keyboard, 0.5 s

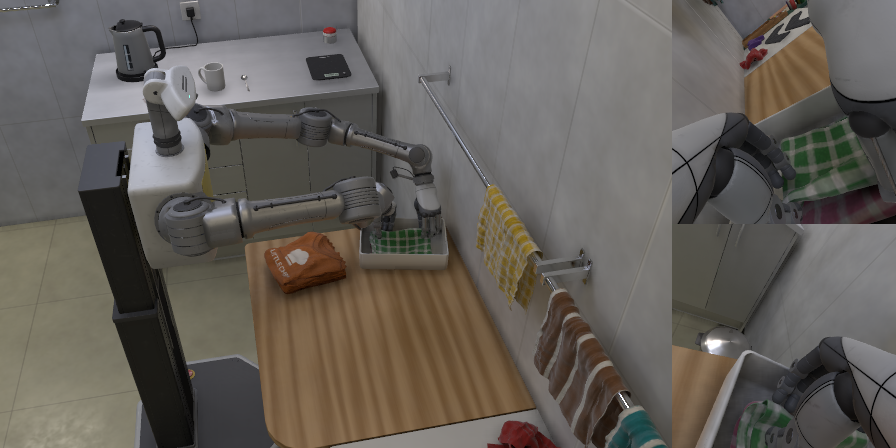R 103 1346 1607, 0 100 -3, 30 3 95, 24, tips 15 30 134, 25 70 135, 7 70 135, -11 71 131. L 240 1344 1602, 1 100 -4, -24 4 97, 24, tips 15 -31 134, 25 -71 136, 6 -71 135, -12 -71 132. Base. Camera 1400, -2 63 77, 100 3 0

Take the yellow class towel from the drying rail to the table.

R> d3 r17 w4 l1 x1 L> a1 r14 w4 j1
